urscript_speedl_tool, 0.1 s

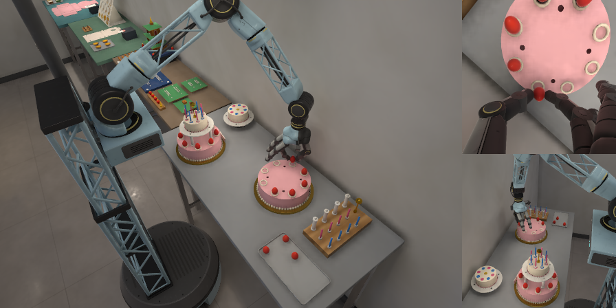R 206 946 946, -4 100 0, -99 -4 16, 19, tips 0 -22 176, 30 111 167, 0 21 178, -30 110 168. Camera 1075, -5 69 72, 100 8 0

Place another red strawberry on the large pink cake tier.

speedl(in_tool([0.000, 0.000, 0.000, 0.00, 0.00, 0.00]), a=5)
rq_move(247)
set_thumb([0.000, 0.000, 0.000])
set_index([0.000, 0.000, 0.000])
set_middle([0.000, 0.000, 0.000])
set_ring([0.000, 0.000, 0.000])
